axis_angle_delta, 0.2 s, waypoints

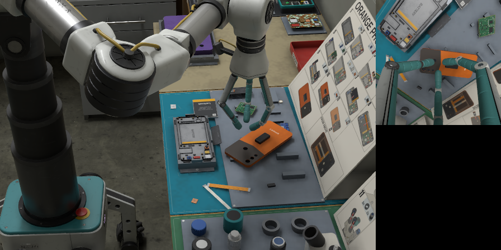R 524 -215 77, 1 0 -100, 95 32 1, 21, tips 0 -17 198, 15 8 198, -14 8 198. Base. Camera 343 -1325 958, 3 78 -62, 100 -5 0

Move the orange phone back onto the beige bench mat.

position: 2.7 0.4 -1.7; rotation: -0.02 -0.02 1.00 16.5; gripper: 2.7; thumb: 0.0 -0.3 0.1; index: 0.3 0.2 0.1; middle: -0.3 0.2 0.1
base: 0.0 0.0 0.0
